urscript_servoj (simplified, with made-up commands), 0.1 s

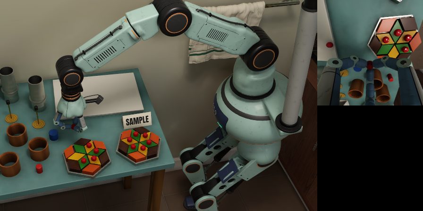R joints -6 46 68 -1 57 -57, 605 65 90, 1 0 -100, 45 89 0, 14, tips 0 -16 132, 13 7 133, -12 7 132. Torso joints 250. Base. Camera 638 1125 1248, -21 -68 -70, -97 22 8
servoj([-0.1055, 0.8003, 1.1910, -0.0252, 0.9878, -0.9872])
rq_move(231)
set_thumb([0.000, -0.016, 0.132])
set_index([0.013, 0.007, 0.133])
set_middle([-0.012, 0.007, 0.132])
set_torso([0.250])
set_base([0.000, 0.000, 0.0000])

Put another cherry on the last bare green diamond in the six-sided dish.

servoj([-0.1616, 0.8086, 1.2197, -0.0341, 0.9528, -0.9157])
rq_move(238)
set_thumb([0.000, -0.014, 0.131])
set_index([0.011, 0.006, 0.131])
set_middle([-0.010, 0.006, 0.131])
